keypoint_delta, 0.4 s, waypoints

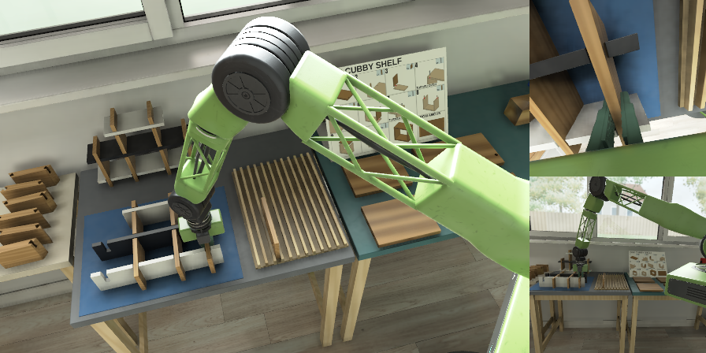R -228 1056 642, 0 100 0, 97 0 22, 11. Base. Camera 1099, -5 76 65, 100 7 0

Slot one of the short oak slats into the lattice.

R500504500511500502489500498 B500500500
